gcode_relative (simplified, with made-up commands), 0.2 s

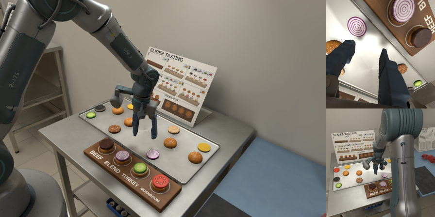R 410 -304 76, -1 10 -99, 10 99 10, 60. Base. Camera -321 -434 648, 85 4 -52, 8 -99 6

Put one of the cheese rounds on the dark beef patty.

G91 G1 X53.5 Y20.6 Z-1.0 A-0.1 B0.0 C-3.0 S60.3
